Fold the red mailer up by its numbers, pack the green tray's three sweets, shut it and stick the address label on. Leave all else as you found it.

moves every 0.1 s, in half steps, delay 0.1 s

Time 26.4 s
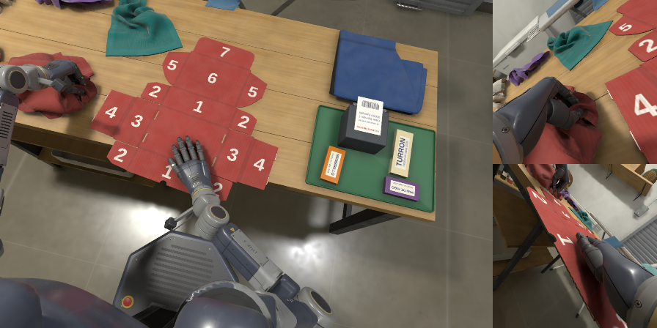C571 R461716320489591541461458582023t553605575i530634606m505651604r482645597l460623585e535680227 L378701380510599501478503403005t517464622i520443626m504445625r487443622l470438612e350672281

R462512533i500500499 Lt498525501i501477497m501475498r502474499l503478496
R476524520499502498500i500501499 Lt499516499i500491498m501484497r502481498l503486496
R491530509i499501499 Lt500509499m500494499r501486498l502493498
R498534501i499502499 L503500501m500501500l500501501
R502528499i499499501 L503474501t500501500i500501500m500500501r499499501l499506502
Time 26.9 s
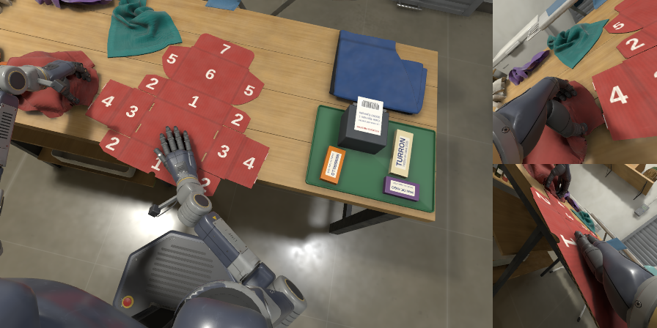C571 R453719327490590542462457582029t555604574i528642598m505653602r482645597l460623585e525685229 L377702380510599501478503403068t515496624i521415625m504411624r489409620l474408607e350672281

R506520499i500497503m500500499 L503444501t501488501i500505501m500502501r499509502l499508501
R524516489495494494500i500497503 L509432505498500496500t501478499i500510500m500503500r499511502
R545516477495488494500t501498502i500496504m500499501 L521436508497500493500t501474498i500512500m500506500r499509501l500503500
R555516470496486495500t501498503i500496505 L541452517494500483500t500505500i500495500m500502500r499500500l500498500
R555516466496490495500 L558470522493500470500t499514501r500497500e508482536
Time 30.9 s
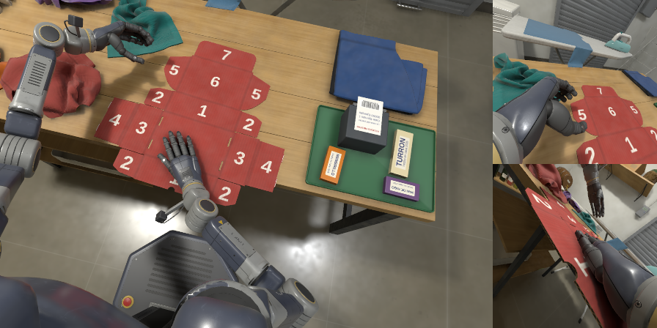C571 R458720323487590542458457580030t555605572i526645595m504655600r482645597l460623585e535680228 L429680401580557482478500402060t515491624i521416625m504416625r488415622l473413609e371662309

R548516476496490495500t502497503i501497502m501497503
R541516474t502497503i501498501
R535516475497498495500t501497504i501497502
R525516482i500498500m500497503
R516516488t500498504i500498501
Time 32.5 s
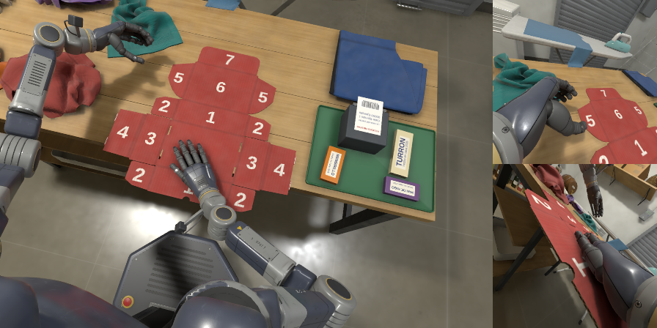C571 R466719317485590541455457578030t555604574i527645595m504654601r482645597l460623585e551666234 L429680401580557482478500402060t515491624i521416625m504416625r488415622l473413609e371663309

R512516501507500492500i500497503e510484531 L504508498
R512516508521500488500 L505524496500502500500
R514516511529502487500t501496506i499497503r500501499e470538450 L506534493e504504498
R515516513534502487500i499499502r499502498e464538451 L504536494
R513516514534502487500t500496506 L509534496
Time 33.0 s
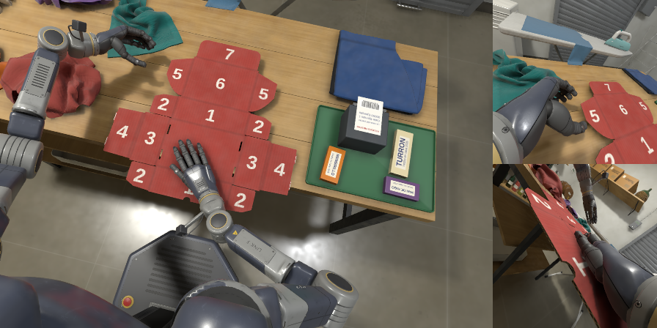C571 R467719319489582556453446570029t556604575i527643597m505652603r483646597l460623585e547670229 L430685401580557481477500403060t515491624i521416625m504416625r488415622l473413609e372664308

R513518514527502487500t501496505i499498503 L519532493
R511516510517500490500m500497503 L541524490
Rt501496505 L567512482
Rm500498502 L579504479
R509514500496502495500t500496505i500499502 L579504479
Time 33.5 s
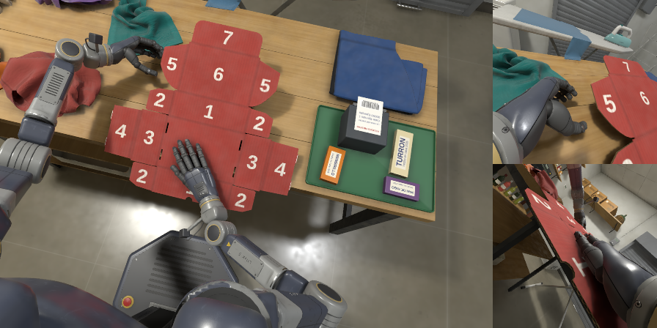C571 R467719322492571570450436558029t556604575i526643598m504652604r482646597l460623585e545672228 L441692398580557481477500403060t515491624i521416625m504416625r488415622l473413609e377668306

R509514496484504499500 L559506484
R507512492470504503500t500497505i500499501m500499502 L532506492499500498500
R507514490464502503500m500498502 L513502490499496494500
R506516489461500502500m500498502 L510496480498492492500t501500500e488522475
R505520487463500502500i500498502m500493507r501500500e534464559 L511490462498488492500e481534458
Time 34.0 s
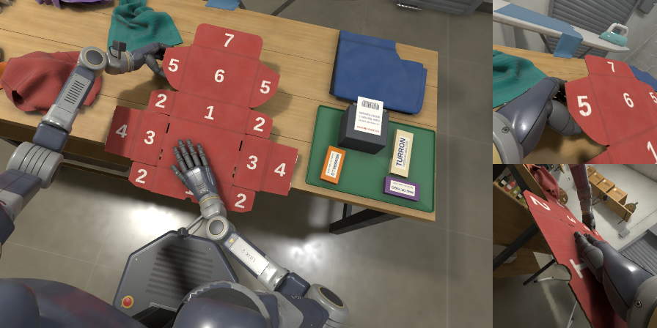C571 R467720319487584553453448571031t555603575i526645595m504655601r482646597l460623585e548670229 L452692394582554483480500402060t513490624i521416625m504416625r488415622l473413609e379671303

R505526487465502501500m500492508 L511482447498486492500t502500500
R506530489471502498500t501497504i501497503m501496504 L509480434498488490500t503501500
R507534490474500496500t501497503i501496504m501492508 L506484427499490487500
R507534492478500495500m501495504r501499500 L504490423499494487500t505507501
R507532492481500493500t500497504m502491508 L502496424497496488500t507510501
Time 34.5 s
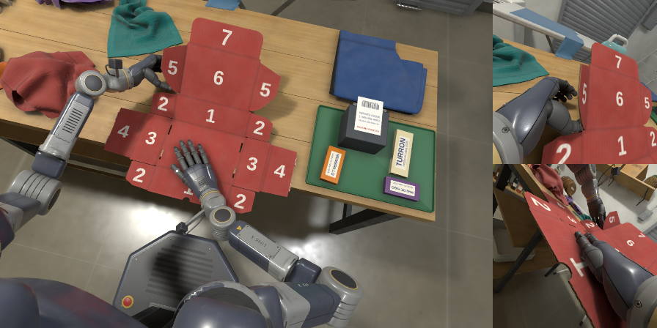C571 R466720316482590539456457579031t555604574i526645595m503655600r482646596l460623585e552664236 L453688380588547492490501401053t511483623i521416625m504416625r488415622l473413609e376683285

R508528494481500491500t501497505i501496505m502495503r501499500 L499502426497498488500t507512501
R508520494479500492500t500498505m502493505r501498501 L501514420497502488500t505517501
R508510494471498494500t499498505m502495503r501499500 L506526422497506495500t501521501
R506498493462498498500t499498504i501494506m502495504r501498501 L510534431498510505500t495522500
R505486491456498500500t500498502i501494507m502495505r500499499 L505534449501510513500t493516499
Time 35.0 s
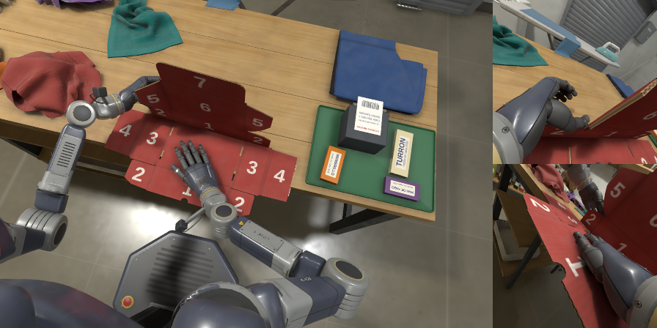C571 R466718315481594529456465583033t556602577i527645595m505655598r483647595l460623585e556656247 L451689361592539491490500401061t523492625i521416625m504416625r488415622l473413609e381690266

R503480492454498501500t500501499m500494507r499499500 L502530462504512518500t492508499
R499484494462500500500t500502496i498495505r497500498l500499501 L500520476502512514500t492504499
R497496495477500497500t500503496i498497504m499494507r497500498 L500512487502508508500t491503499
Ri498498502m498495507r496500497 Lt488504499
R502510495490500498500i498499501m499495507r497501496 Lt486505499
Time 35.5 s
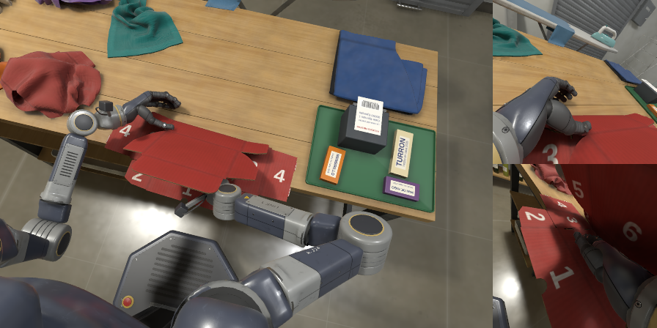C571 R466713313479597508456483588029t556603575i528641600m506653600r484647595l460622586e558639261 L451694355586548484483500402063t523493625i521416625m504416625r488415622l473413609e382690264

Ri498498502r497502494 Lt485505499
R501510497i499499500m499494508r498500499 Lt484505498
Ri499500500r501499502 Lt483504498
Rm498493508r502497505 Lt482504498
Rm498492509r502498504 Lt481504498
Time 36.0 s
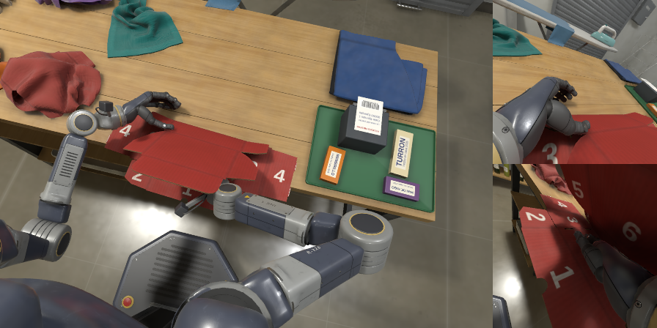C571 R467713313478597507456484588029t556604574i527641599m506655600r481648592l460622585e559639261 L451693354586548484482499402061t521492624i521416625m504416625r488415622l473413609e382690264

Ri499501499r501499502 Lt480504498
Ri500501498m497492510r500499502 L499512498t480504498
Ri500502498m497491510r500499503 Lt480504498
Rm497492509r500498503 Lt480505497
Ri501501499r501496505 Lt480505497
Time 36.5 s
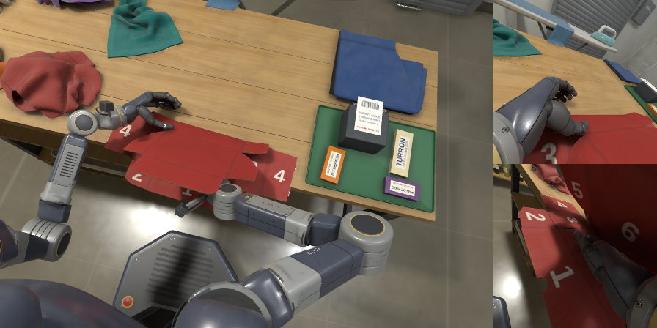C571 R467713313478597508456483588030t556604574i526643597m505655601r482648594l460622585e559639261 L452693354586548484483499402060t518490624i521416625m504416625r488415622l473413609e382690265

Rm496493508r501495506 Lt479505497
Rr501493508
Rm496492508r500497503
Rm496493507r501494506 Lt479506497
Rm496493507r501498501
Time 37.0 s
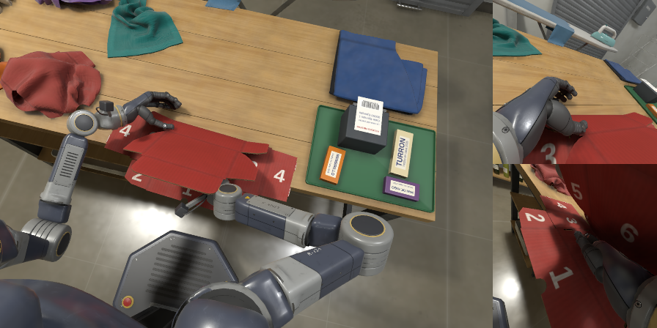C571 R467712313478597509456482588029t556604574i527644597m505653603r482645598l460622585e559640261 L452693354586548484483499402059t516490624i521416625m504416625r488415622l473413609e382690265

Rm496493506r501498501
Rr501499500 Lt479506497
Rr501498500
R500520496494500496500 L497506508502496495500
R501530497504500494500r501495503 L496492526500488485500
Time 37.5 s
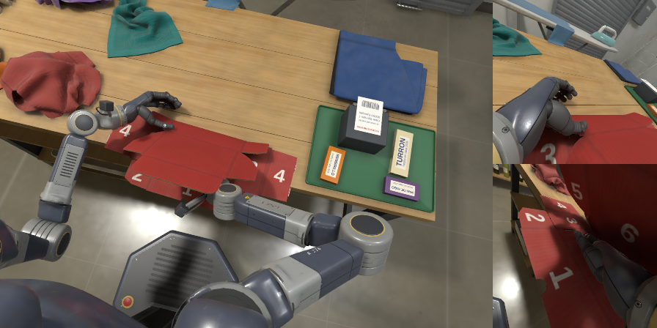C571 R466713313478597510456481588029t556604574i527644596m505653601r482646596l460622585e559641260 L452693355588546485484499401059t512490624i521416625m504416625r488415622l473413609e382690265

R502532499507500492500m496492508r501497502 L500482548500488485500
R502532499507500492500 L505480573502492495500e473480565
R503530501507500492500r501497503 L509486586504496505500
R503528501507502492500 L512498587504498509500t505499501
R503526501506502493500r501496504 L499510575502498508500t516497503
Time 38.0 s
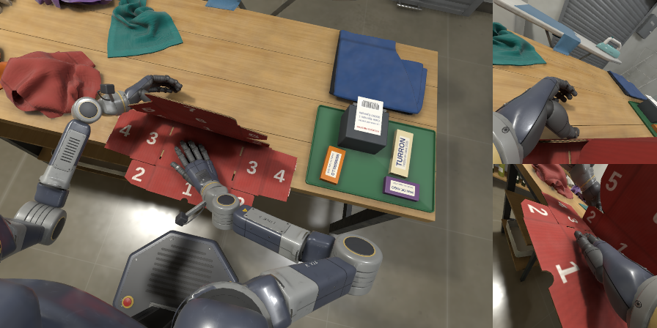C571 R466717315481595526455468584030t556604574i527644596m504655600r482645595l460622585e556655248 L454689374589544491490500400065t496495622i521416625m504416625r488415622l473413609e377685282

R504522500506500493500i500499501r501496505e492516493 L477522559t518496503
R504518500503500492500i500498502 L450518545
R502516499499502494500m498490510 L426502536
Ri500498503m499490511r501497505 L417490530t502499500
R503514497497502497500m499490511r501496505 L420490526
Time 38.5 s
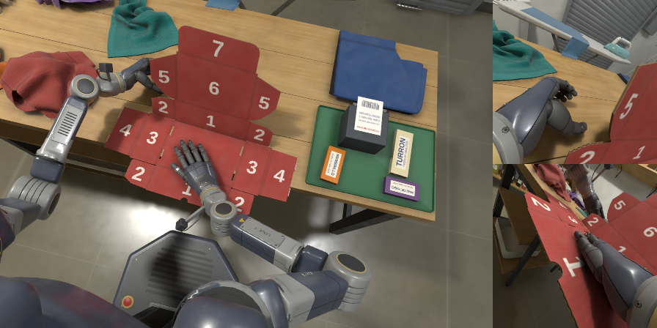C571 R467718316484593534455462581030t556604574i527645595m503654601r482644597l460622585e554660242 L442692386589545492491500400061t514492625i521416625m504416625r488415622l473413609e374680289

Ri500497503 L440492519
R504514498494500496500i500498503r502496505 L467496511e484490509
Ri500497503m500490510r502497504 L486498504
hold
hold
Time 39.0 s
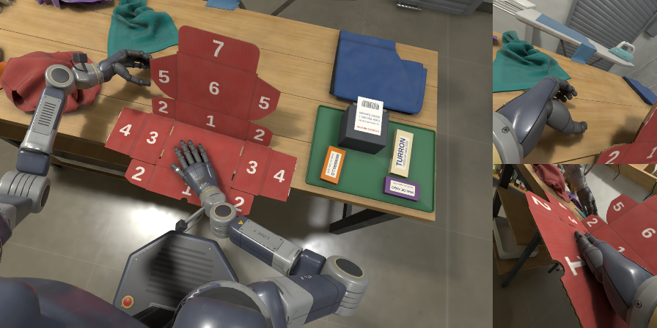C571 R467719316484592536454461580030t556604574i526644596m503654602r482644598l460622585e554661241 L430691389589546492491500400060t515491625i521416625m504416625r488415622l473413609e371678291

Rm500490510r501498503
Le512502501
Ri500497504m501490510r501498502 Le526508499
Rr501498502 Le535510499
Rr501499501 Le535510499
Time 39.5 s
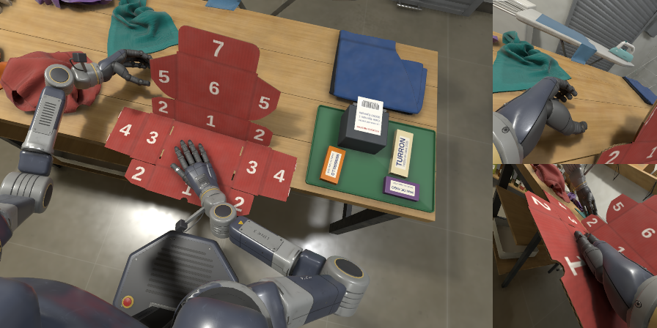C571 R467719316484592536455461580030t556604574i527644596m503653602r482645598l460622585e554661241 L431691389589546492491500400060t515491625i521416625m504416625r488415622l473413609e375679291

Rr501498502 Le536508501
Rm501490510r501498501 Le536506501
Le536504501
Ri500497503r501498502 Le535504504
Le535502504
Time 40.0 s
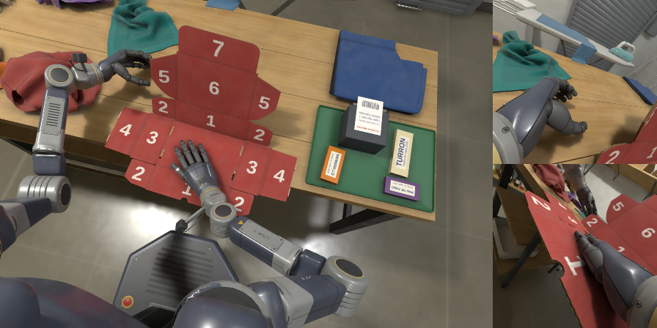C571 R467719316484592536455461580030t556604574i527644596m504654602r483644597l460622585e554661241 L431691389589546492491500400060t515491625i521416625m504416625r488415622l473413609e385681291

Ri500497504 Le535500504
Ri500496504m501490510r500498503 Le536498506
Ri500496504 Le533498505
Rr500498502e495508498
Ri500496504e485526472
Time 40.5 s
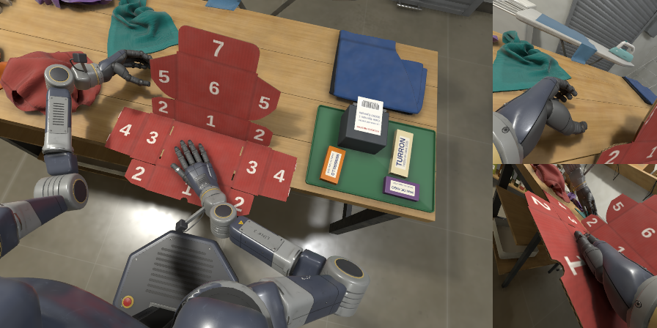C571 R467719316484592536455461580030t556604574i527644596m504654602r483645598l460622585e553663239 L431691389589545492491500400060t515491625i521416625m504416625r488415622l473413609e393681292

Rm502490510e479532464
Re475528465
R504514494i500496505e473528466
Rr499499502e471528470
Rm501490510e470526472
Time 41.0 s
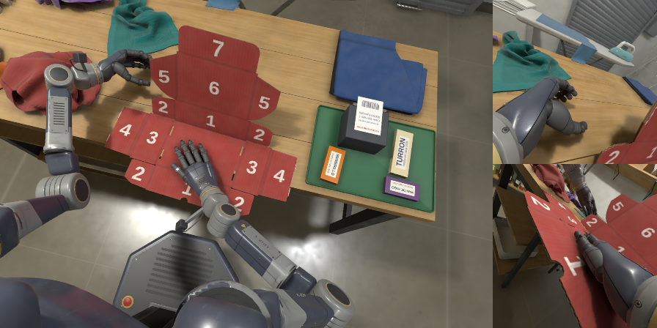C571 R467718316484592536455461580030t556604574i527644596m504653602r483645598l460622585e545672224 L431691390589546492491500400060t515491625i521416625m504416625r488415622l473413609e393681292

Ri499496505r499499501e466524474
Rr499500500e461524474
Ri499496504e459526473
R505510496i499497503r499499501e466520483 L498500486503502501500
R506494495491498495500r500498502e495504503 L494496448514508507500
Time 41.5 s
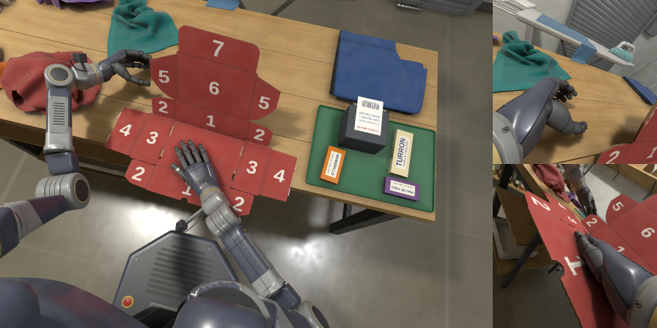C571 R467718316484592536455461580029t556604574i527644597m504653602r482645598l460622585e535679215 L431691389589546492491500400060t515491625i521416625m504416625r488415622l473413609e393682291

R508478494490496493500i499496504e520490519 L488492411526512512500
R512472497492492493500r500501499e536480534 L485488397528512513500
R516472501492486493500i500501499e545474541 L485488395528514513500
R519474507494480492500i501503497m500498502e551466549 L485490395528516513500
R520476510494478492500m499506494 L485492395528516513500
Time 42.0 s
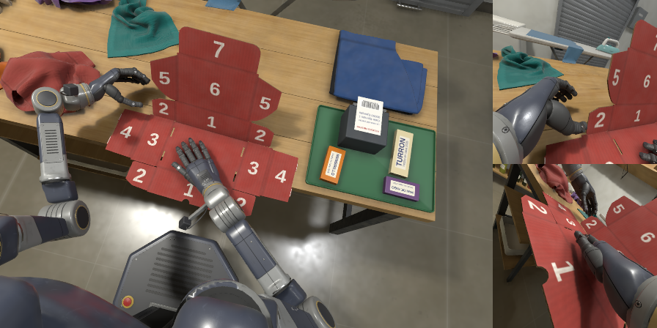C571 R470713316486595529446468578023t556604574i526641599m505644611r482645598l460622585e544673223 L427689365582558495479521404060t515491625i521416625m504416625r488415622l473413609e392690269

R523478511494478492500i500502498m499508492 L485492395528514513500
R524478513496478491500m499508492 L485490395530514513500
R524478513496478491500 L485490395528516513500
R524480513496478491500 L483492396528516513500
R524480513494478492500 L483492396528514513500
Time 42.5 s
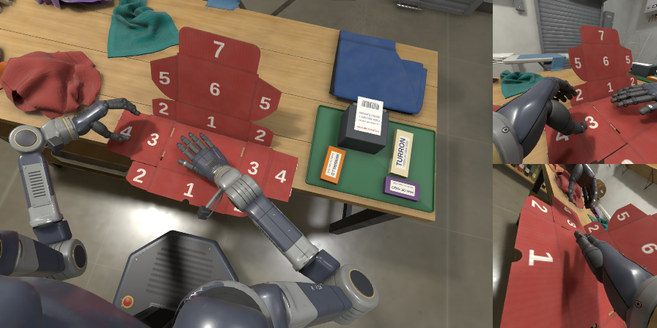C571 R477707320489597522428477566030t556604574i527644597m504653602r482645598l460622585e560651242 L423687337573569502463541417060t515491625i521416625m504416625r488415622l473413609e394692245

R524478513493478490500e526406561 L487494396528514513500
R524478513495478489500e514420549 L498498400528516513500
R524480513496478491500 L513506408528516513500
R524480513494478492500 L539518422529516515500
R523480511494478492500 L564526433529516515500
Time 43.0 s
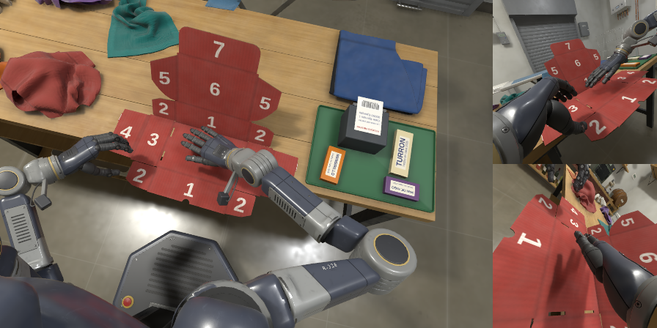C571 R483701324494599516414487550030t556604574i527644597m504654602r482645598l460622585e564632254 L423687312564576513447555436060t515491625i521416625m504416625r488415622l473413609e397683218

R521480512494476492500 L577532442528514513500
R521480512494478492500 L579534446528514513500
R520480510494480492500 L576532450527514512500
R517484508497482493500 L564528457525510511500
R509490505497488495500e499488512 L540518473514506507500
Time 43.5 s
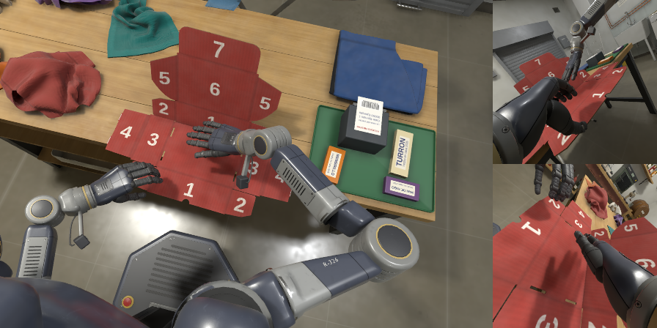C571 R490696327499600510405496532030t556604574i527644597m504654602r482645598l460622585e562631258 L444696298556579526432561459060t515491625i521416625m504416625r488415622l473413609e394670200

R503494503 L518508487506504504500
R500498500499498498500 L505502496
hold
hold
hold
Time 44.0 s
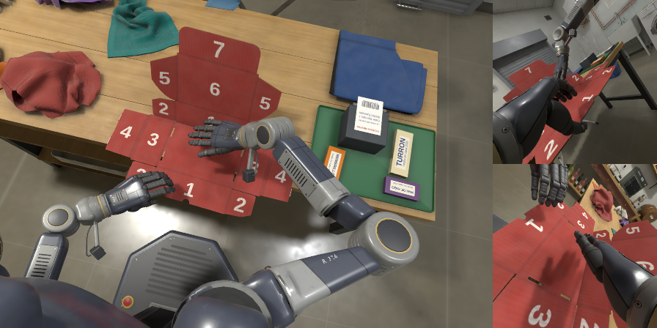C571 R491695328501600509404498528030t556604574i527644597m504654602r482645598l460622585e562629259 L448698296554579528430561463060t515491625i521416625m504416625r488415622l473413609e394669199

hold
R497500499 L497500499
hold
L497500499
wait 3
Rt507496501i500499501m500499500
Rt526473512i498495504m500498501r501499501
Rt527440528i496493506m500488505r503496502l502501499
Rt501410538i495489508m500483506r504490505l505502499
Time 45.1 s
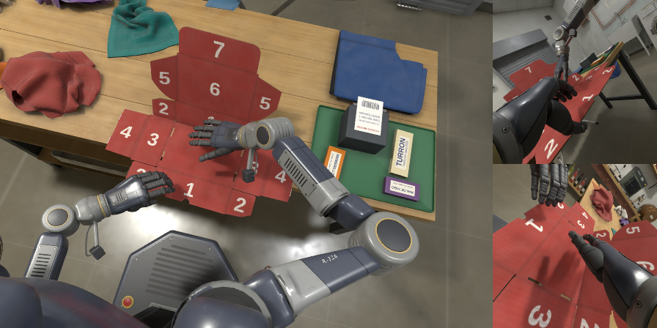C571 R491695328501600509404498528051t579578588i524639601m504649605r483643600l461623585e562629259 L448698296554579528430561463060t515491625i521416625m504416625r488415622l473413609e394669199

Rt456399527i497491506m500485503r504490504l507502498
Rt437419506r503495502l507501499
Rt449455494m500495500r502496501
Rt475478489m500497500
Rt491491493
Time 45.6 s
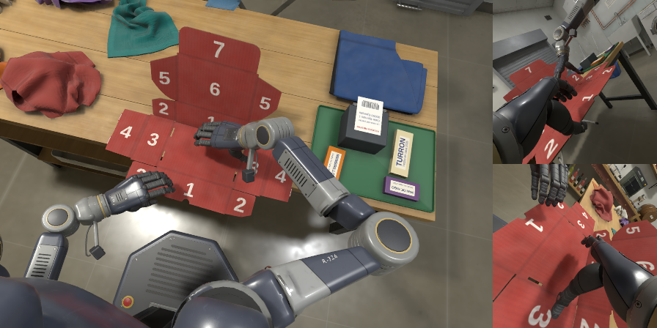C571 R491695328501600509404498528096t518466609i521630607m504631609r488631604l470623586e562629259 L448698296554579528430561463060t515491625i521416625m504416625r488415622l473413609e394669199

Rt497498498i500498502m500496502r500498502l501500500
R501506502t498502500i500498501m500498501r500497503 L500500500
R503518507t499501500r500499501 L500504500502498499500
R504526509t499503501i500498501m500499500r500498501 L503506501
R505528511t500507505i499496503m500497501 L503506501
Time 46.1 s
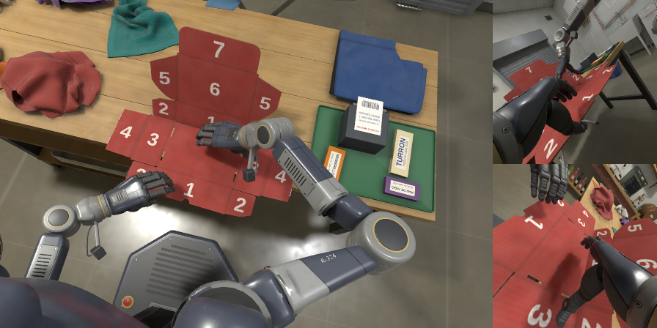C571 R492699329501600509404498528096t515466608i521628608m504628610r488629606l470622587e561632260 L448699296554579529430562463060t515491625i521416625m504416625r488415622l473413609e394669199

R505526511t500512508i499493505m500496502 L503506501500498500500
R505526511t500497498i500501499m500501500 L503506501
R503526507t500494496i500503498m500501500e493514508 L502506499500498500500
R501528502i500504498e494512505 L503506501
R500528500i500501500e495514503 L503508501499498498500
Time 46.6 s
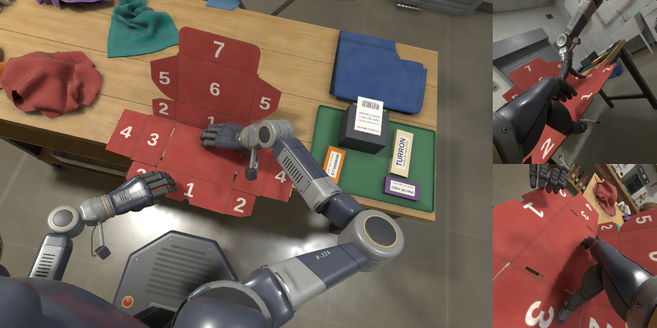C571 R493706332501600509404498528096t515466608i521627609m505627610r488628607l470622587e559636261 L450701297554579530431561462060t515491625i521416625m504416625r488415622l473413609e394669199

R501532497e494518501 L503508501
R501536497t500503502e494520501 L503508501500498500500
R503534497497498499500t501507505i500497501m500498502 L504506505
R503534501497496499500t501511508i500495503m500497503 L507508506500498500500
R503532507497494499500t502516511i500493505m500496504 L505508506500496500500
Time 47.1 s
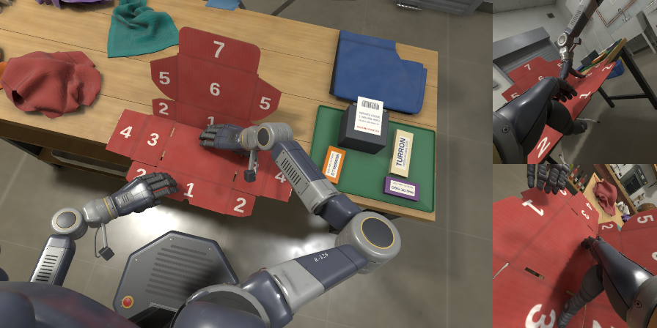C571 R492707332500599510404497527096t515464606i520626609m504627609r488628607l470622587e559637261 L451703297554578531432562461060t515491625i521416625m504416625r488415622l473413609e394669199

R501532513497492499500t501518512i500492505m500495504 L504508505
R501534517497492499500 L504506505
R500534520497492499500t498517511 L505508506500498500500
R499534522498492496500t496517511m499497503 L504508509
R499534518t495516511i499494503 L502506508
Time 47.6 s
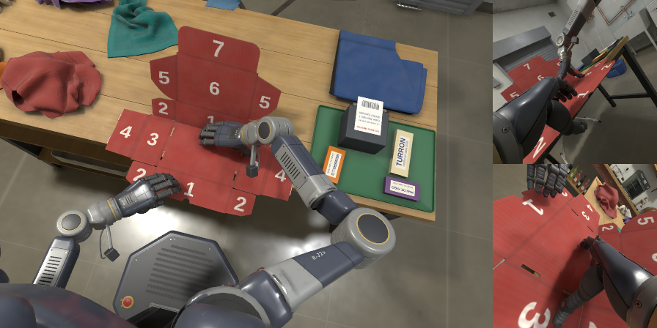C571 R491706335499600510402497522096t521464606i521626610m505626609r488628607l470622587e557638265 L452704297553578532433562460060t515491625i521416625m504416625r488415622l473413609e395669199

R501536511499496498500
L500502504
hold
hold
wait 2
L502502510
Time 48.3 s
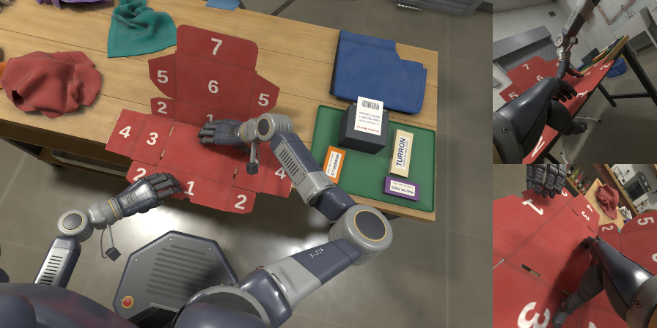C571 R491706335499600510402497522096t521463606i522625610m505626609r488628607l470622587e557639265 L452705297553578532433562460060t515491625i521416625m504416625r488415622l473413609e395669199

L501502513
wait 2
L500502504
hold
L503496512
R503534505 L510480526496500502500
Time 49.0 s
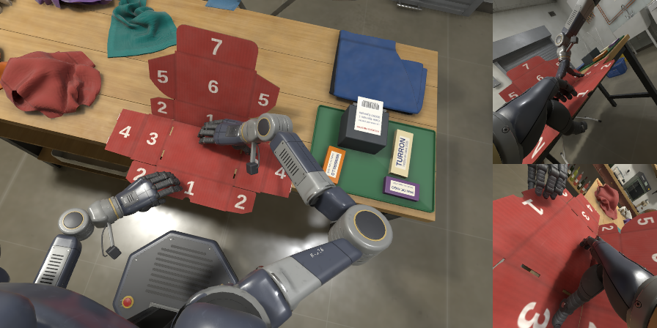C571 R491706335499600510402497522096t521463606i522625610m505626609r488628607l470622587e557639265 L452704298553578532433562460060t515491625i521416625m504416625r488415622l473413609e395670200

R503536503 L515460537495496504500
R505536502 L513440538494490507500
R504536500 L511430543493484510500t499498500e525520526
L512434559491480513500t497494500e533534548
L512446574489478514500t496490500e530552579
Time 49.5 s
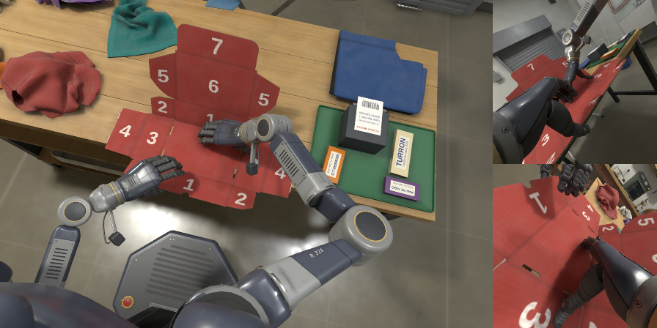C571 R491706335500599510403497522096t520463606i520625610m503626609r488628607l470622587e557639265 L455689308543584532433554449067t518498624i521416625m504416625r488415622l473413609e399677208

L511464585489476514500t496489500e513564610
L511484592489478514500t495489500e486566636
L512502593490486511500t495490500e453556656
L512520587492492510500t494492500e433536650
L507532574493496510500t493493500
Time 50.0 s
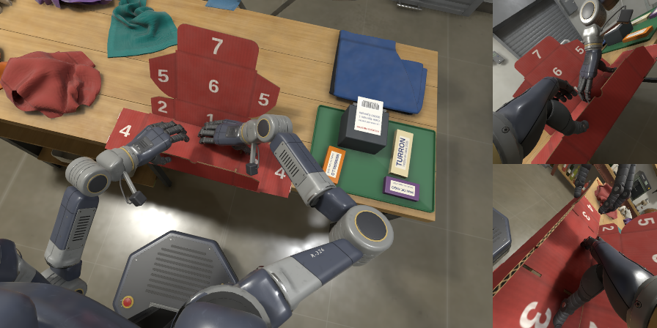C571 R492706335500600510403497522096t520463606i520625610m503627609r488628607l470622587e557639265 L458686329528592528436540434059t518490624i521416625m504416625r488415622l473413609e392691244

L506530552t493494499
L504518527
L500514515t493494499
hold
Lt492493500
hold
